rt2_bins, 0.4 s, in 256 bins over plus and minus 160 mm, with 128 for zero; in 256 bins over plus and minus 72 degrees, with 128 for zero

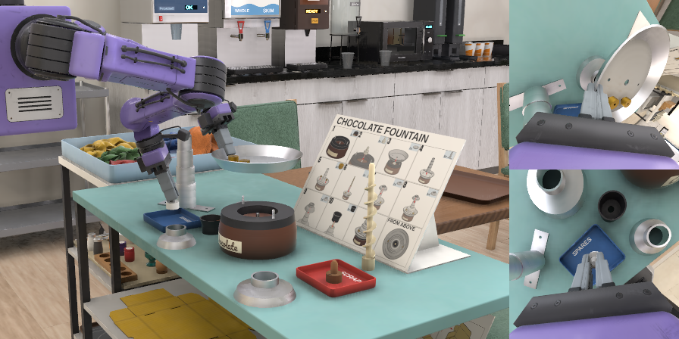R 406 -4 81, 29 -18 -94, -54 -84 -1, 12. L 608 64 154, 11 -53 -84, 17 -82 54, 3. Base. Camera -310 -1543 537, 51 83 -23, 85 -53 0

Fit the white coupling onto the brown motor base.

0 150 63 153 128 128 131 237 128 128 128 128 128 128 255 128 128 128
